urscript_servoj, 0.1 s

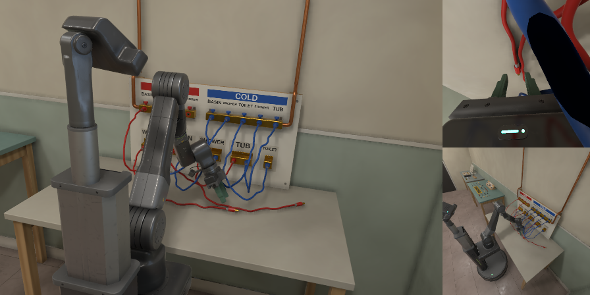R joints -1 40 100 -42 49 121, 526 -149 864, 0 -50 -87, 100 1 0, 36. Torso joints 397. Base. Camera -701 -380 1531, 92 19 -34, 23 -97 6
servoj([-0.0246, 0.6960, 1.7495, -0.7278, 0.8503, 2.1195])
rq_move(171)
set_torso([0.397])
set_base([0.000, 0.000, 0.0000])

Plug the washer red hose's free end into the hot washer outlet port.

servoj([0.0010, 0.7147, 1.7636, -0.7659, 0.8050, 2.1164])
rq_move(187)
